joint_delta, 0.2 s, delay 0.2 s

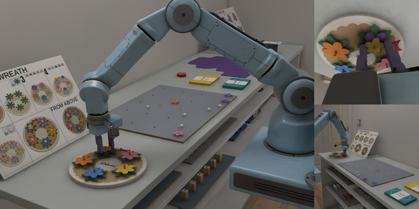R joints -28 50 6 86 -22 53 35, 562 304 38, 0 -2 -100, -20 -98 2, 34. Torso joints 492. Base. Camera -142 1138 563, 48 -81 -34, -86 -51 -3

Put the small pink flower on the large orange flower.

R498502500495499503500515 B500500500
